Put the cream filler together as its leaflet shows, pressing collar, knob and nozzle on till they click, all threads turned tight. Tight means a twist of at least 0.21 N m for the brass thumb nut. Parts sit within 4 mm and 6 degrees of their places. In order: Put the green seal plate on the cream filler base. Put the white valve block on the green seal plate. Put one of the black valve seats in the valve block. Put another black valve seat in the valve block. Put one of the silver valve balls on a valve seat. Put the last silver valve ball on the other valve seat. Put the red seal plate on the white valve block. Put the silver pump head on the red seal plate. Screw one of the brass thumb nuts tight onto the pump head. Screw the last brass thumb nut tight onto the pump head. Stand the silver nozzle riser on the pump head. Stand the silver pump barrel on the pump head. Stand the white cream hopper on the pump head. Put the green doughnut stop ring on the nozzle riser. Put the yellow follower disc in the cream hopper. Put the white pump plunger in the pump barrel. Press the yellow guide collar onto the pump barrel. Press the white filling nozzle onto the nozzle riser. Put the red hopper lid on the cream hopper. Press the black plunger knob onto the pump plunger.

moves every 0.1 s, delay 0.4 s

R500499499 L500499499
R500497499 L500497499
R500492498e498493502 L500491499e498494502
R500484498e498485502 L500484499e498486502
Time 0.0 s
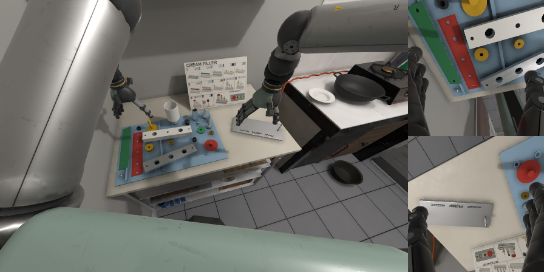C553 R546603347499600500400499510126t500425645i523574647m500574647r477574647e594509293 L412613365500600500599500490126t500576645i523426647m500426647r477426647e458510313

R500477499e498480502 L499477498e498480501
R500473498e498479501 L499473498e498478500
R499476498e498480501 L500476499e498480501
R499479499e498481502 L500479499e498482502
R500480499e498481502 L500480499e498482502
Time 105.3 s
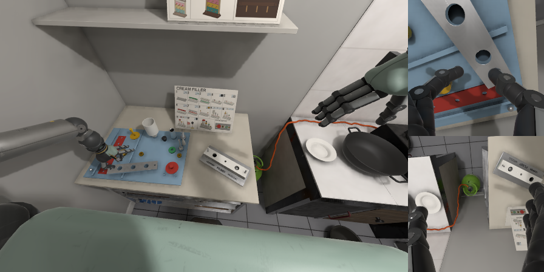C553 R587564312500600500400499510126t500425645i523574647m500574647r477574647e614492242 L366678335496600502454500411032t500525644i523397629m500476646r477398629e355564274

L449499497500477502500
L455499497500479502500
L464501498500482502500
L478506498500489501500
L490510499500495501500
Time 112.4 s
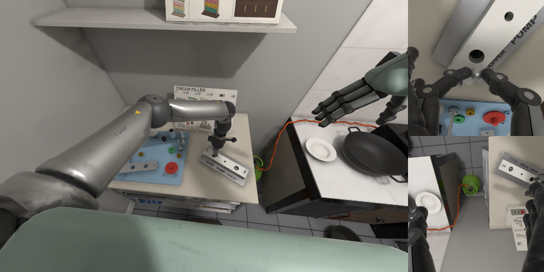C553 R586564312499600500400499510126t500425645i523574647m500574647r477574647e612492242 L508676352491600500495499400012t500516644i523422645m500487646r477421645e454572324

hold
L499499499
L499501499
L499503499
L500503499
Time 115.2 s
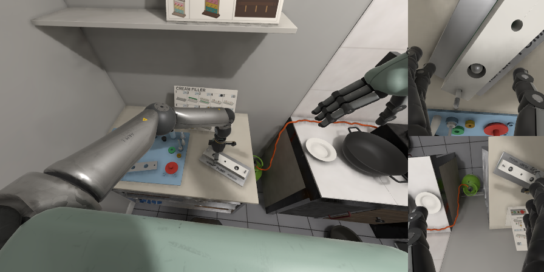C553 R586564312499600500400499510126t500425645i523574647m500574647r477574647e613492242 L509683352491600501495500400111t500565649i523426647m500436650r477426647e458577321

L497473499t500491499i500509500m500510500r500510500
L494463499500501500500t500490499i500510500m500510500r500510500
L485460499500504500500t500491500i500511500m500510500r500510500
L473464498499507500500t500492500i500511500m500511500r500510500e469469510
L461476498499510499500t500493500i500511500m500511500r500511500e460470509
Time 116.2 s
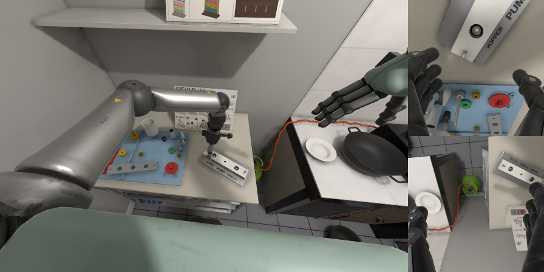C553 R586564312499600500400499510126t500425645i523574647m500574647r477574647e613492242 L498662352492600502485501401093t500558646i523447647m500448647r477448647e440562327

L447501498499515499500t500490500i500505500m500505500r500505500e453493488
L446501498500514499500t500490500
L447501499500514499500t500495500i500501500m500501500r500501500
L446501498499514500500i500503500m500503500r500503500
L447500499499515500500t500499500i500501500m500501500r500501500
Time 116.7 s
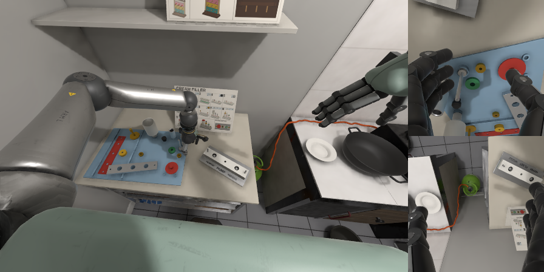C553 R586564312499600500400499510126t500425645i523574647m500574647r477574647e613492241 L470661351494600503458500409067t500548645i523463647m500463647r477463647e413557325

L446500499499515499500t500495500
L447500499500514499500t500496500i500502500m500501500r500501500
L447501498500514500500t500499500i500500499m500499500r500500499
L447501498499515500500t500498500
L447500499499515500500i500499500r500499500
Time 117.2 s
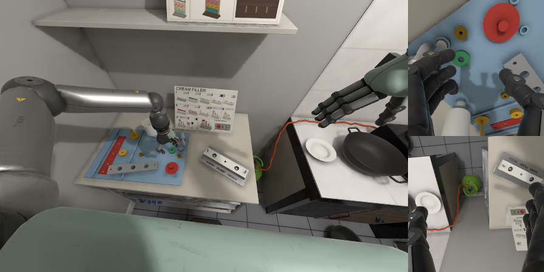C553 R587564312499600500400499510126t500425645i523574647m500574647r477574647e614492242 L441662351496600503435500424057t500540645i523466647m500466647r477466647e388554315

L448500499499515500500
L448501499499515500500e482497480
L447501499500515499500e483499479
L448500499500514500500
L447500499500514500500
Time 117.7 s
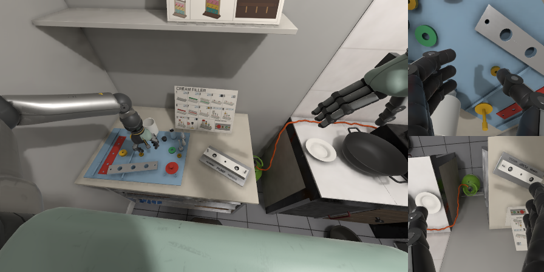C553 R587564312499600500400499510126t500425645i523574647m500574647r477574647e614492242 L412663351498600503416500445054t500537645i523466646m500466647r477466646e371553301

L449500499499515500500
L448500499499515500500
L448500500500514500500
L449502499500514501500
L451506499499514501500
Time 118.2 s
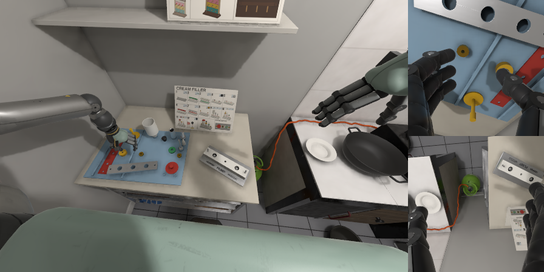C553 R587564312499600500400499510126t500425645i523574647m500574647r477574647e614492242 L386663351500600502405500468053t500536645i523466647m500466647r477466647e362553289

L459515498499512500500e506515508
L468525499500510500500
L478533498500506501500
L489534500500503501500
L497529499
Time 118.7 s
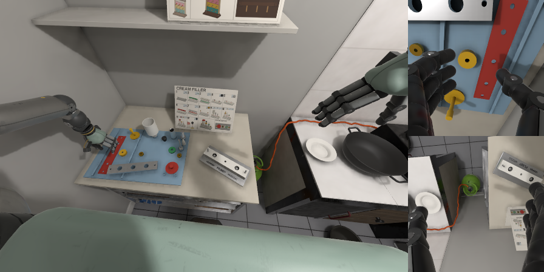C553 R587564312500600500400499510126t500425645i523574647m500574647r477574647e614492242 L354665351500600500400500497053t500536645i523466647m500466647r477466647e361554287

L500522498
L501512498501500501500
L501504499
hold
hold
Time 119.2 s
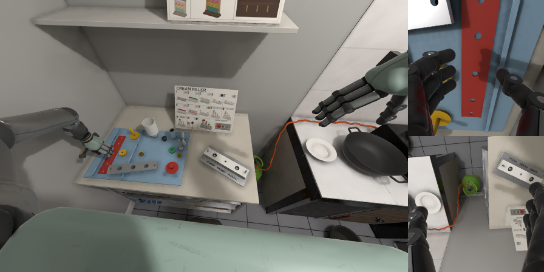C553 R587564312500600500400500510126t500425645i523574647m500574647r477574647e614492242 L343682350501600499400501508053t500536645i523466647m500466647r477466647e366565293

hold
L501500499
L501502499
L502503499
L501503499
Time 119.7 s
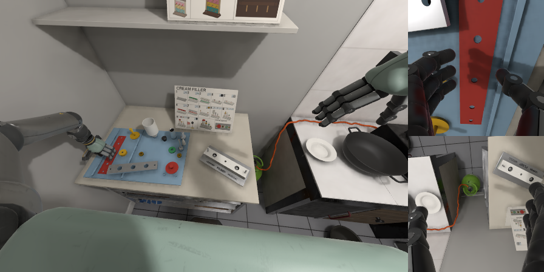C553 R587564312500600500400499510126t500425645i523574647m500574647r477574647e614492242 L343685350500600500400500508053t500536645i523466647m500466647r477466647e367567294

L501503498501499500500
L501504498
L501504498
L501503499
L501503499
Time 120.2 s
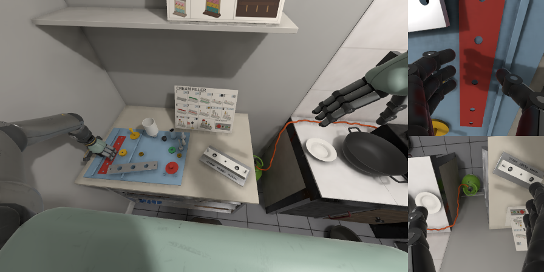C553 R587564312500600500400500510126t500425645i523574647m500574647r477574647e614492242 L343687350500600500400500508053t500536645i523466647m500466647r477466647e368569294

L501504499
L501504499
L501503499
L501503499
L501503498
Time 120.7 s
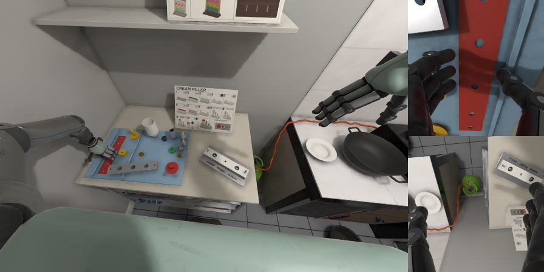C553 R587564312500600500400499510126t500425645i523574647m500574647r477574647e614492242 L344690350500600500400500507053t500536645i523466647m500466647r477466647e368570294

L500503498
L500503499
L500502499
L500499499
Lt500501500m500501500
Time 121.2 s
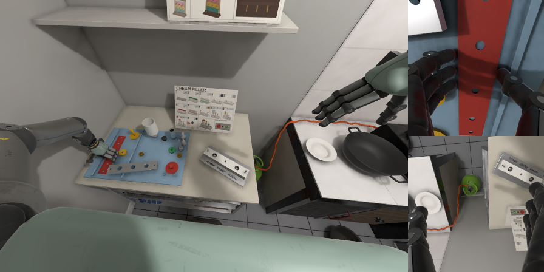C553 R587564312500600500400499510126t500425645i523574647m500574647r477574647e614492242 L344693350500600500400500507053t500536645i523466647m500466647r477466647e369572295

hold
hold
hold
hold
Lt500497500i500504500m500504500r500504500
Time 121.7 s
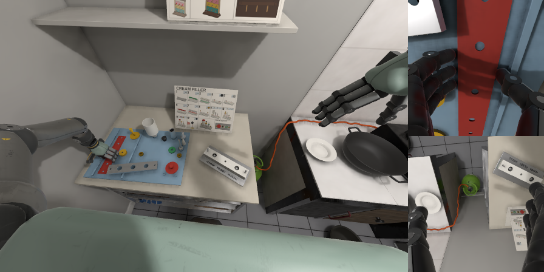C553 R587564312500600500400499510126t500425645i523574647m500574647r477574647e613492242 L344693350500600500400500507052t500535645i523466647m500466647r477466647e370573295

Lt500493500i500507500m500507500r500507500
L501500499t500490500i500510500m500510500r500510500
Lt500493500i500507500m500507500r500507500
Lt500494498i500503499m500503499r500503499
Lt500492498i500504499m500504499r500504499
Lt500492498i500504499m500504499r500504499
L500501499t500492498m500505499r500504499
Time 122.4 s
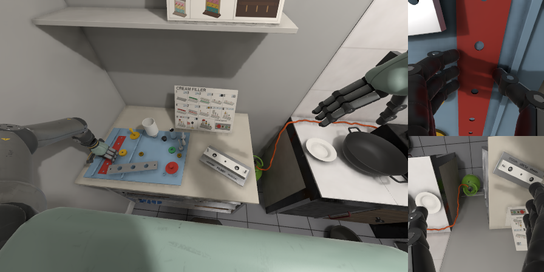C553 R587564312500600500400499510126t500425645i523574647m500574647r477574647e613492242 L344693350500600500400500507041t500530645i523472647m500472647r477472647e370573295

Lt500492498i500504499r500505499
Lt500491497i500505499
Lt500490497m500506499r500506499
Lt500489497i500506499
hold
L500495499
L500487499
L502475498
L505463497500499500500
